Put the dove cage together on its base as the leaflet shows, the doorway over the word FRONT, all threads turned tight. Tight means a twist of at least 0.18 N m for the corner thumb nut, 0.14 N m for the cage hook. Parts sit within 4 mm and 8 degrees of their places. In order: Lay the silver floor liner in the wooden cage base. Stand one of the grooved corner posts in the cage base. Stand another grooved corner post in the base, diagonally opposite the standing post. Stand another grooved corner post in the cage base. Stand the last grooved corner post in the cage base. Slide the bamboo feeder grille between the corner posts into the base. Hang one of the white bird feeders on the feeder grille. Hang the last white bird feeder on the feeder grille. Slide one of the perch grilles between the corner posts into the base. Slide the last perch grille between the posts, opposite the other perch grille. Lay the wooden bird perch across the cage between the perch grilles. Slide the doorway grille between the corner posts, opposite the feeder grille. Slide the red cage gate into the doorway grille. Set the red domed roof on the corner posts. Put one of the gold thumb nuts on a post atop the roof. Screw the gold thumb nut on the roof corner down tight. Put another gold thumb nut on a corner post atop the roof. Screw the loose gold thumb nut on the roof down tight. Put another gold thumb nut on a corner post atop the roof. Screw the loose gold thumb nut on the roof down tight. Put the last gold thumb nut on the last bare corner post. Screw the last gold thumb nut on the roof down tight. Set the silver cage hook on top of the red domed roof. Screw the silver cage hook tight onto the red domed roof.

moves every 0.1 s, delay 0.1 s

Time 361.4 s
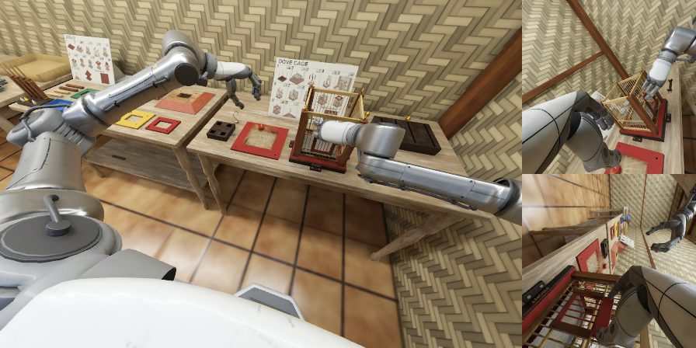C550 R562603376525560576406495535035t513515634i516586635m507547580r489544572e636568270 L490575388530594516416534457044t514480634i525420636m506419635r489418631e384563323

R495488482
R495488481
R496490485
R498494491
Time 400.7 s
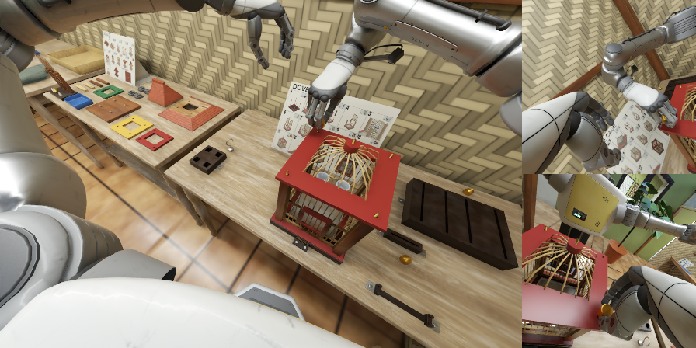C550 R543573354500600500420500440017t515532634i525565635m507564635r489547560e605528298 L509539375532594513413534465042t514478634i525420635m507420635r489420631e392515323

R502503498t498516495
R502504498t498516495
R501504498t498516495i499491497
R501504498t498516495
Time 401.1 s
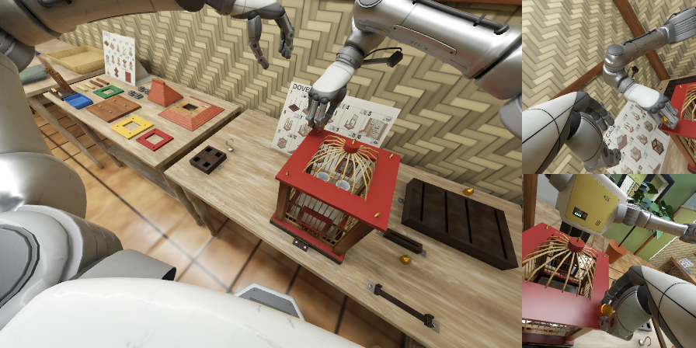C550 R543575354500600500420500440017t515532634i525565635m507564635r489547560e605529298 L509539375532594513413534465042t514478634i525420635m507420635r489420631e392515323

R501505498t498516495
R501506498t498516495
R501505498t497516495
R501503498t497516495
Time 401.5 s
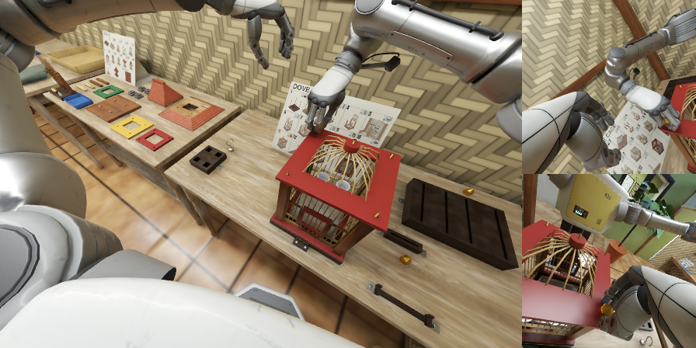C550 R543577353500600500420500440017t515532634i526565635m507564635r489547560e606531298 L509539375532594513413534465042t514478634i525420635m507420635r489420631e392515323

R501501498t497516495
R501499498t497516495
Rt497516495
Rt497516495
Rt497516495
Rt497516495
Rt497516495
R502499498500501500500t498520494i498489496m500493497
R502499498500509500500t499526491i497486495m500490496
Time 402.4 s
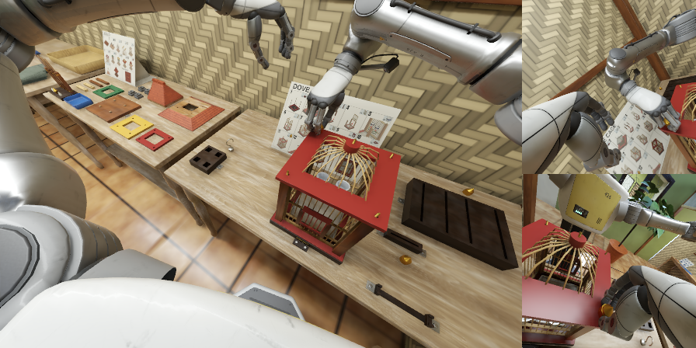C550 R543577354500600500420500440017t515532634i526565635m507564635r489547560e606531298 L509539375532594513413534465042t514478634i525420635m507420635r489420631e392515323

R502499498500519500500t499527491m500489496
R502499498500533500500t499527491
R502500498501546500500t499526491i498485495e534487473
R503500498501552500500t498525491i498486495
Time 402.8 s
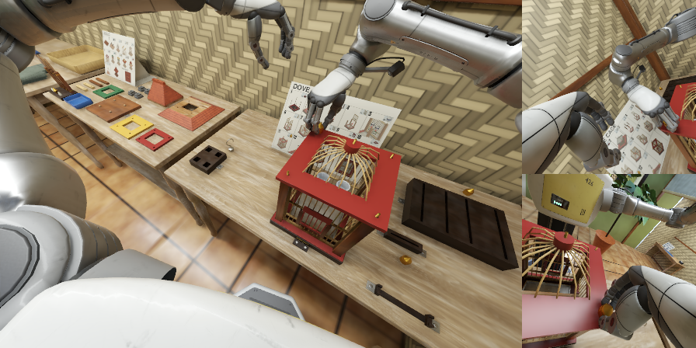C550 R543577354500600499406500465016t516532634i525565635m507565635r489547560e613530293 L509539374532594513413534465042t514478634i525420635m507420635r489420631e392515323

R503500498501553501500t498523492m499490495e527471467
R502500498501550501500t498521493i497487496m499490496
R502500498501547501500t497519494i498488496m499491497
R502500498501543501500t497519494
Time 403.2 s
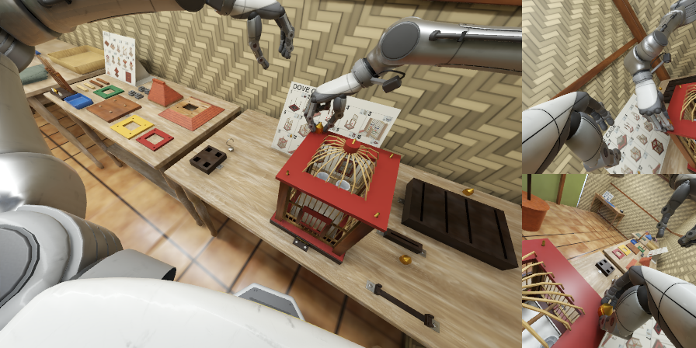C550 R543577354501600499408501540016t516533634i526566636m507565635r489547560e624517280 L509539375532594513413534465042t514478634i525420635m507420635r489420631e392515324

R502500498501540501500t497518494m499491496
R502500498501541500500t497518494
R502500497501544500500t497517494i497489496m500492496
R501500498501548500500t497517495i497488496e483493513
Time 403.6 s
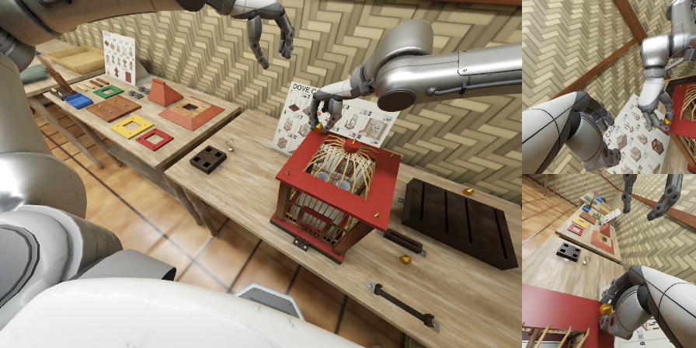C550 R544577354500600499449501586016t516533634i527566636m506565636r489547560e623507276 L509539375532594513413534465042t514478634i525420635m507420635r489420631e392515324

R501500498500551500500t497518494m500491496
R501499498500553499500t497519493i497487495
R501499498500552499500t497520493e457485525
R502499498500546499500t497520493
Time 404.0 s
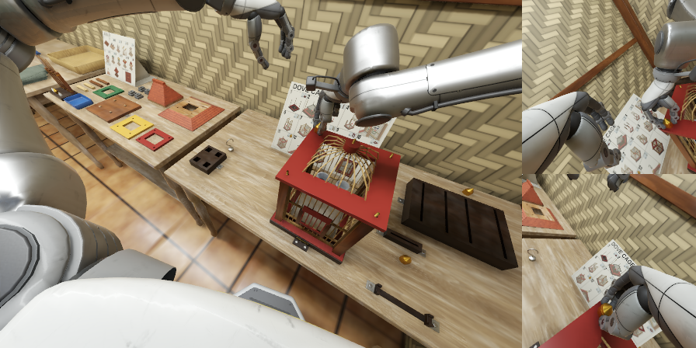C550 R544578354499600499522501598016t516533634i526566635m507565635r489547560e613503283 L509539375532594513413534465042t514478634i525420635m507420635r489420631e392515324

R502499498500538498500t498522492i498487495m499491496
R501499498500524498500t498523492
R501499498500510499500t498524492
R502499498500502499500t498524492
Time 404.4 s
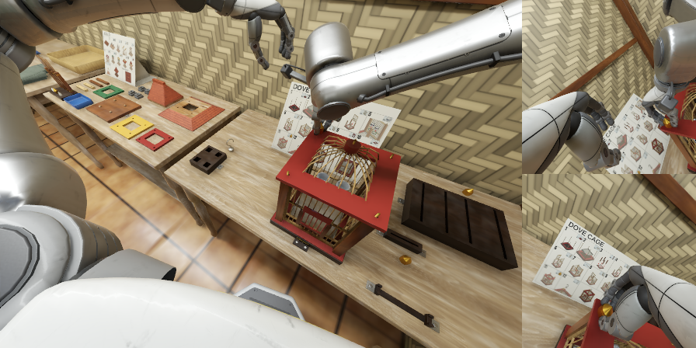C550 R544578354500600500570500571016t516532634i527565635m507564635r489547560e599499289 L510539375532594513413534465042t514478634i525420635m507420635r489420631e393515323

Rt498524492
Rt498520494i497489497m500493497
R501499498500499500500t499508498i499496499m500497499
R500499498500498500500t500499500i500500499m499500500
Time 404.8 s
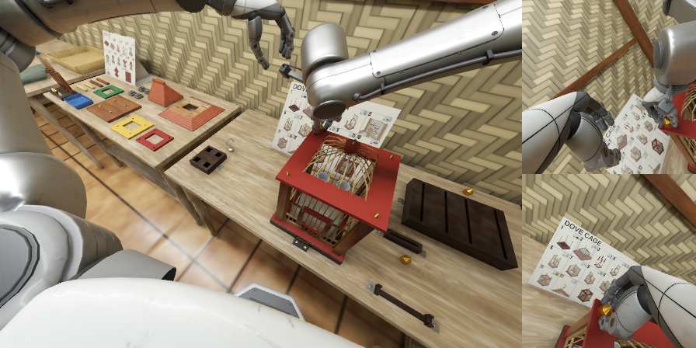C550 R544578354500600500571500570016t516532634i527565635m507564635r489547560e598499290 L510539375532594513413534465042t514478634i525420635m507420635r489420631e393515323

R500499498500496500500i500500499m500501500
R499499497500494501500t500499500i500501500
R499498497500488501500m500501500e509501495
R499496498500481500500t500498500i500501500m500502500
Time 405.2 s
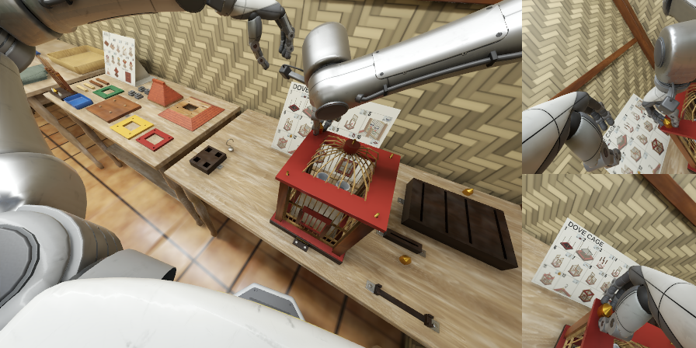C550 R544578354500600500568500574020t515530634i527567635m507566636r489547560e599499289 L509539375532594513413534465042t514478634i525420635m507420635r489420631e392515323

R500495498500468500500t499495500i499505499m500506499r500499502
R501495498500454501500t499497500i499506499m500508499r500497506e541513479
R502497498500447501500t500499500i499505500m500507499r500497507e544516475
R503498498501446501500i499501501m500503500r500498507
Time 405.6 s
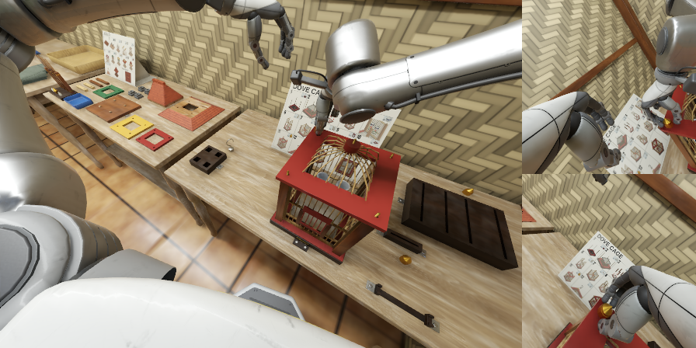C550 R543576353501600499527501596029t515527634i526572635m507572635r489545563e611501283 L509539375532594513413534465042t514478634i525420635m507420635r489420631e393515323

R502499499501449502500m500500501r500499505e528512481
R502499500500452502500
R501498500500456501500m500499500r500500502
R501498500500459501500
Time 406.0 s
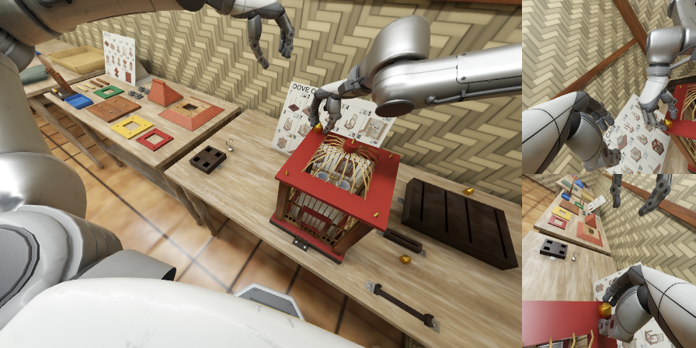C550 R543576353501600499452501587031t515527634i526574636m507575636r489543570e621505275 L509539375532594513413534465042t514478634i525420635m507420635r489420631e392515324

R501499500500458501500m500499500e508537514
R500499500499455501500
R501501499499451501500
R500501498499447501500
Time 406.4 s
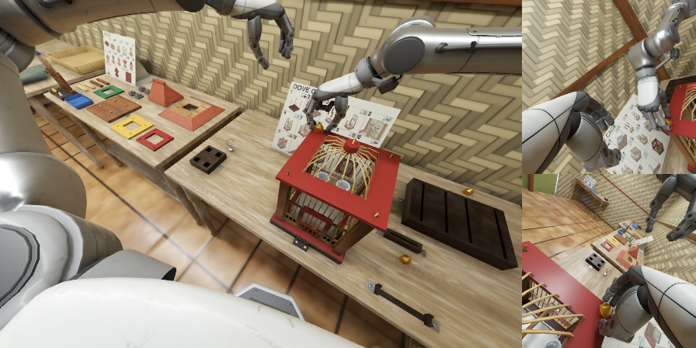C550 R544576354501600501409501541030t515527634i525573636m507574636r489543571e624516279 L509539375532594513413534465042t514478634i525420635m507420635r489420631e392515324

R499502498498451501500
R498503499498458500500e467521531
R499503498499472500500
R499501498499488500500
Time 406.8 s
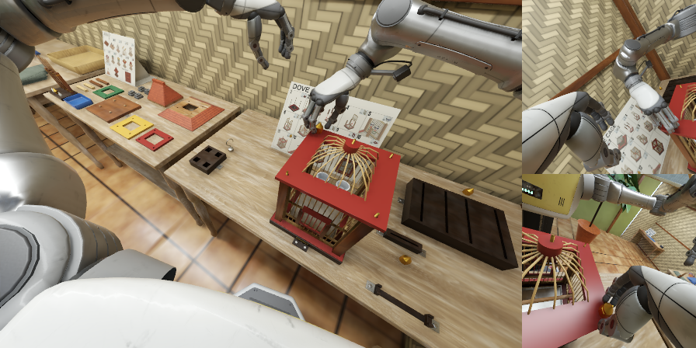C550 R544577354500600501404500471030t515527634i525573636m507574636r489543571e615530292 L509539375531594513413534465042t514478634i525420635m507420635r489420631e392515323

hold
hold
Rt500499501i500499500m500499500
Rt500503501i500495500m500496500
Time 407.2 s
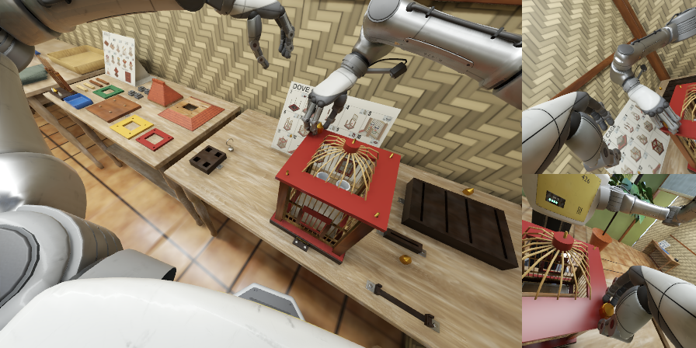C550 R543577354499600500408499461030t515527634i525573636m507574636r489543571e612531294 L509539375532594513413534465042t514478634i525420635m507420635r489420631e392515323

R501499499500502500500t501506500i500494500m500494500
R501499498500504500500t501506500i500494500m500494500
R501499498500507500500t501506500i500494500m500497500
R502499498500513500500t500502500i500499499m500500499
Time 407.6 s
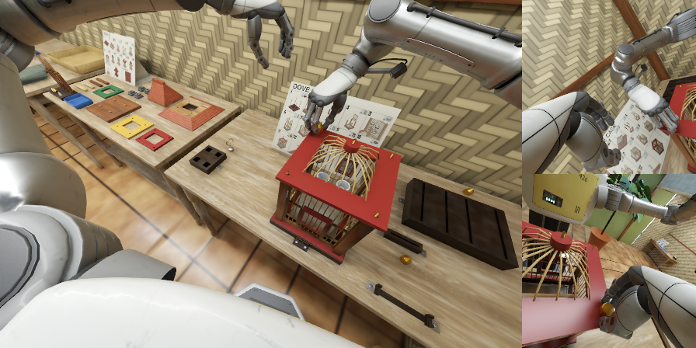C550 R543577354500600500407499464021t515532634i526568636m507569636r489543571e613531294 L509539375532594513413534465042t514478634i525420635m507420635r489420631e392515323

R502499498500521500500t501511497i499494498m500493497r500500499
R501500498501534500500t502521493i498489496m500487495r500500497e522485479
R501499498501546500500t502524491i498486496m499485494
R501498498501549500500t502523491r500500497
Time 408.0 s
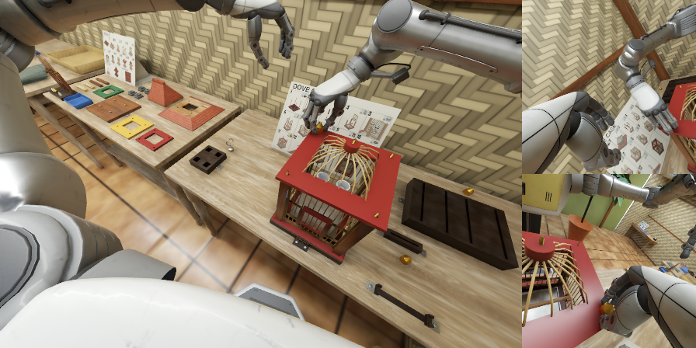C550 R543578354501600499400501496017t516535634i526567635m507568635r489543570e619527287 L509539375532594513413534465042t514478634i525420635m507420635r489420631e392515323

R501499498501548500500t502521492i497488496m499487495r500500497e510464475
R501499498501545501500t501519493m500489496r500500497
R501499498501542501500t501519494r500501497
R501499498501542500500t501518494m500490496r500501497e499494497
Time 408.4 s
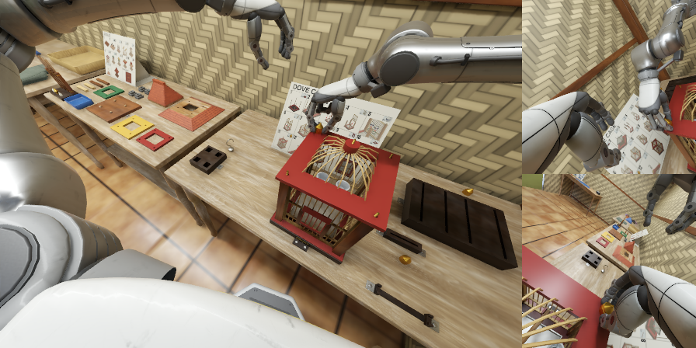C550 R544578354501600499422501562015t516535634i526566636m506567635r489543566e625512277 L509539375532594513413534465042t514478634i525420635m507420635r489420631e392515324

R501499498501545500500t501517494i498489496r500501497
R501499498501549500500t501517494m500491496r500501497
R501499498501552500500t501516494
R500499498501554500500t501516494r500501498
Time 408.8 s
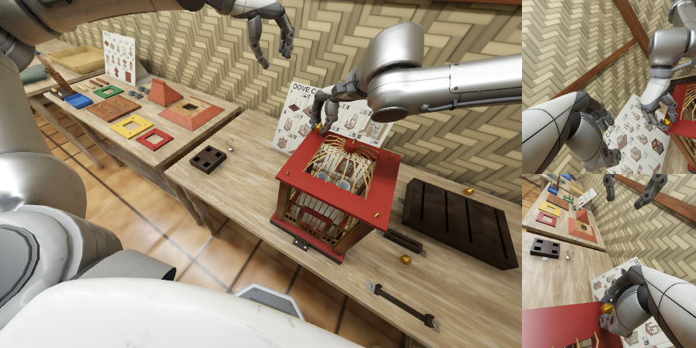C550 R543578353500600499478501598016t516535634i527567636m506567635r489545562e622510278 L509539375532594513413534465042t514478634i525420635m507420635r489420631e392515323

R500498498500554499500t501518494m501490496r500502499e457486528
R500498498500549499500t501520493i497488496
R500498498500540498500t501521493
R500498498500525498500t501521493
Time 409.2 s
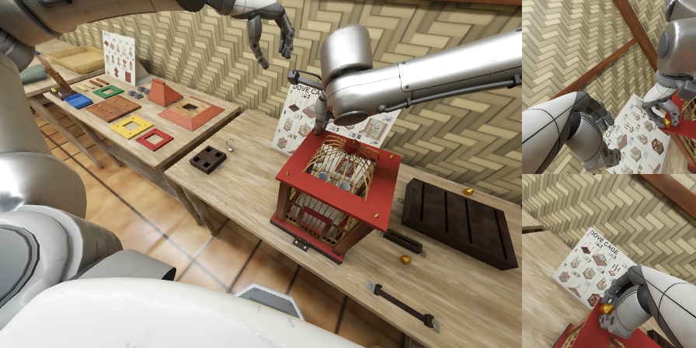C550 R543578353499600500553501585016t516535634i527566635m507567635r489547560e607505288 L509539375532594513413534465042t514478634i525420635m507420635r489420631e392515323

R501498498500511499500t501521493
R501498497t501520493
Rt501520493
R501499498500500500500t501519493
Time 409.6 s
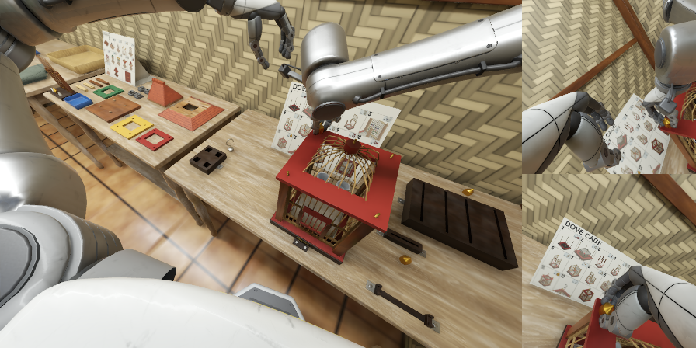C550 R543578353500600500571500570016t516535634i526566635m507567635r489547560e601504291 L510539375532594513413534465042t514478634i525420635m507420635r489420631e392515323

Rt501519493
Rt501519493
Rt501519493
Rt501519494
Rt501519494
Rt501519494
Rt501519493
Rt501519493
Rt500512497i498493498m500494498
R500498498500499500500t500502500i500499500m500499500
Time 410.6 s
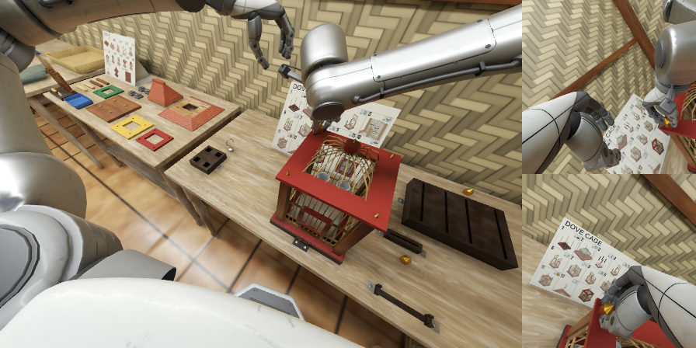C550 R543578354500600500571500570016t516535634i526566635m507567635r489547560e601504291 L509539375532594513413534465042t514478634i525420635m507420635r489420631e392515323

R500498498500497500500t500499500i500501500m500501500
R500498499500495500500
R500498499500492500500t500499500i500500499
R500497499500485500500t500499500i500501500m500501500
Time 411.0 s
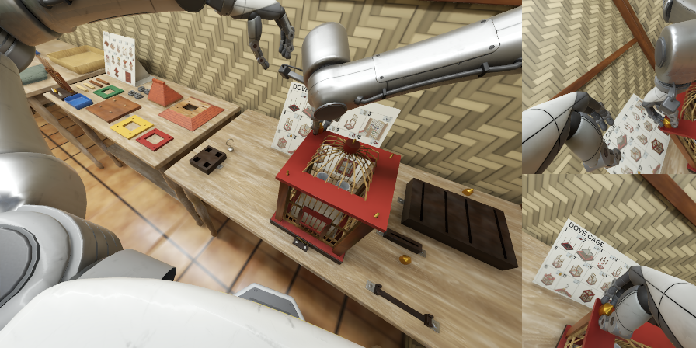C550 R543578354500600500567500574020t516533634i527568636m507569636r489547560e601504291 L509539375532594513413534465042t514478634i525420635m507420635r489420631e392515323

R501496498500475500500t499496500i500504500m500504500
R501495498500462500500t499495500i499506500m500505499r500498504e535509481
R502495498500451501500i499504500r500499505e540512476
R502497498500447501500m500501500r500499506e539515475
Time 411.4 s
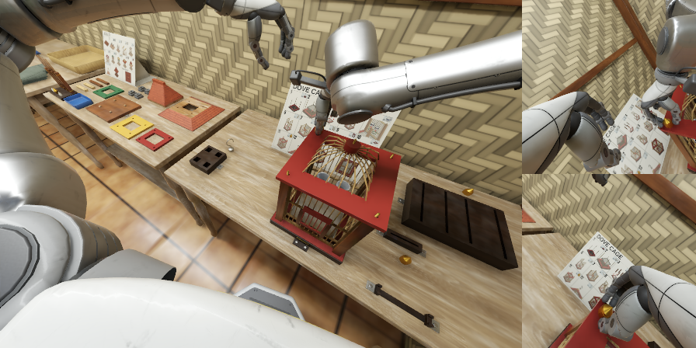C550 R543576354501600499527500596029t515528634i526573635m507574635r489546563e611506286 L509539375532594513413534465042t514478634i525420635m507420635r489420631e392515323

R502498499500447501500r500499506
R502499499500449502500m500499500
R502499500500452502500r500498504
R501499500500455502500
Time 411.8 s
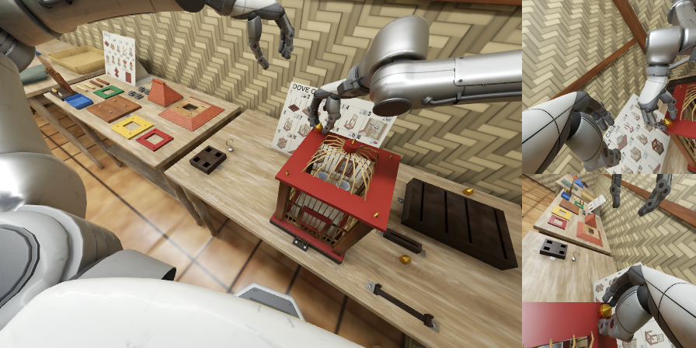C550 R543576354501600499452501588030t515527634i526574636m507574635r489544569e624511277 L509539375532594513413534465042t514478634i525420635m507420635r489420631e392515323

R501498500500457501500
R500498499500457501500
R500499499499454501500
R500501499499451501500
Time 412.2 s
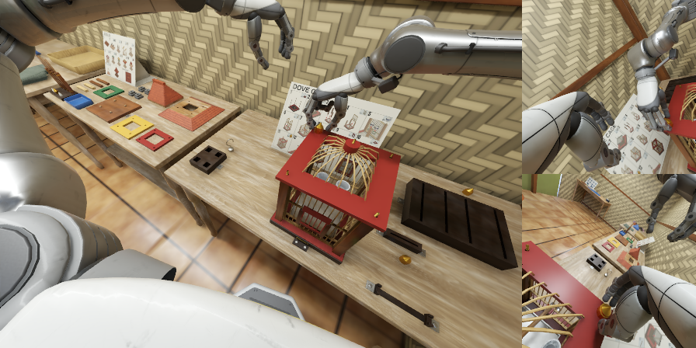C550 R544576354501600501408501539030t515527634i526574636m507574635r489543571e625518279 L509539375532594513413534465042t514478634i525420635m507420635r489420631e392515324

R499502499499449501500e473530533
R499503499499455501500
R498502498499465500500
R499501498499480499500
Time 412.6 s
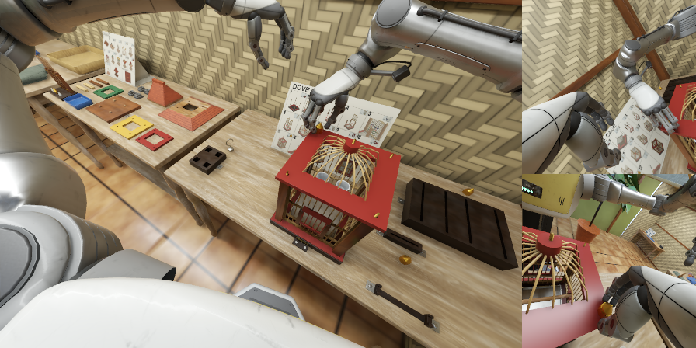C550 R544577354499600501404500472030t515527634i526574636m507574635r489543571e616530291 L509539375531594513413534465042t514478634i525420635m507420635r489420631e392515323

R500500498
R501499498499499500500
hold
R500500498
